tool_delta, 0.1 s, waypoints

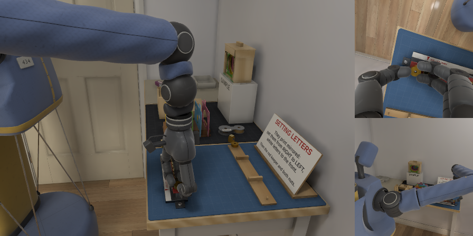R 6 444 549, 1 100 0, -35 0 94, 11, tips 0 -17 157, 15 16 159, -15 17 159. Base. Camera 481, 0 41 91, 100 0 0

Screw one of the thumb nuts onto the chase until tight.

R503502500500500591489t500514493i500488495m500487494 B500500500
